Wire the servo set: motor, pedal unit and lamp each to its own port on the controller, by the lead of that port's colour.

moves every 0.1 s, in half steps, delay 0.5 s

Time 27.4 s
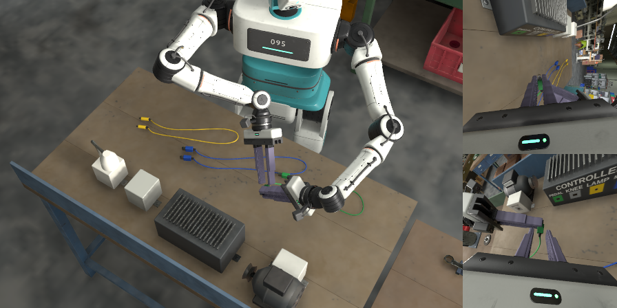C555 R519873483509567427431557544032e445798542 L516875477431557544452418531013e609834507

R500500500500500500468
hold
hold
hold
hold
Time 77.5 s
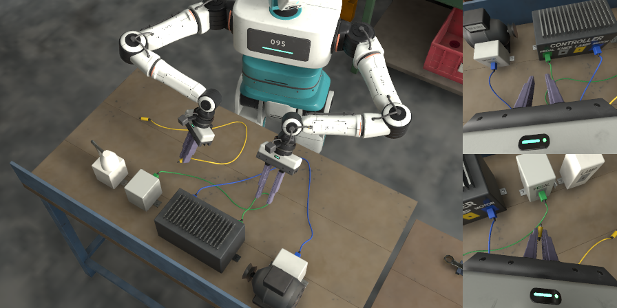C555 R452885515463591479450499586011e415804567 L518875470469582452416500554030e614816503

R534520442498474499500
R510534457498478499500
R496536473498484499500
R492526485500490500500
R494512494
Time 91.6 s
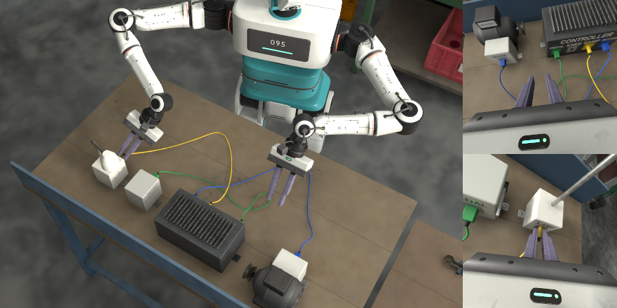C555 R393890522440575471423457548011e401807601 L525874468470583452416500554030e620815505

R500500500500500500500
hold
hold
hold
R502496501 L502496501500500500530
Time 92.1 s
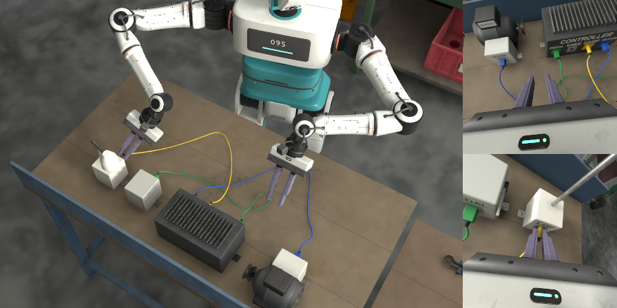C555 R393890522441575471423457547011e401807601 L525874468470583452416500554030e620815505

R515482507 L504480506
R528464516500500500531 L505466510
R541446535 L504474508
R550434552
R552434566 L500498500
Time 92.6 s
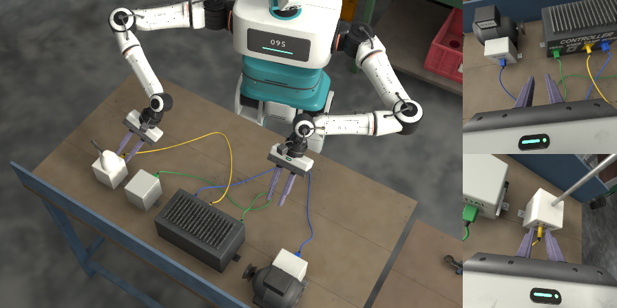C555 R393890522441575471423457547029e401807601 L525874468470583452416500554030e620815505

R548440571
R537456561 L500500500
R523470539
R511486518
hold
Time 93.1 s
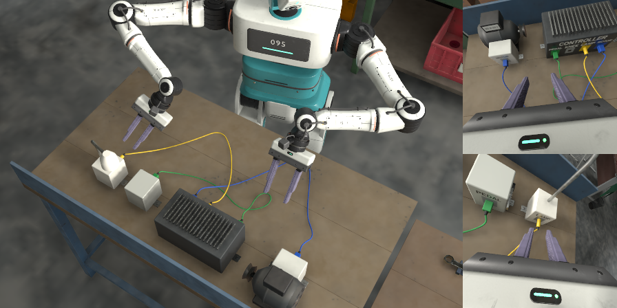C555 R404877531441575471423457547044e400805607 L526869470470583452416500554060e621813505

hold
hold
hold
hold
hold
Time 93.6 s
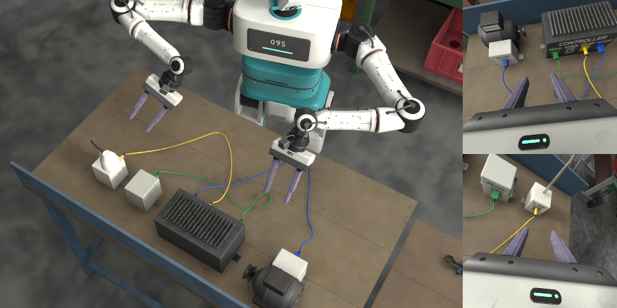C555 R411868542441575471423457547060e400804616 L526869470470583452416500554060e621813505

hold
hold
hold
hold
hold
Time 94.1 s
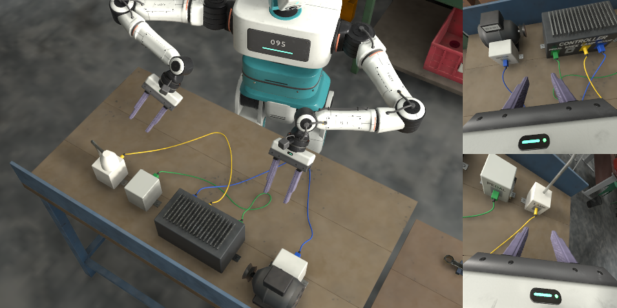C555 R411868542441575471423457547060e400804616 L526869470470583452416500554060e621813505

hold
hold
hold
hold
hold
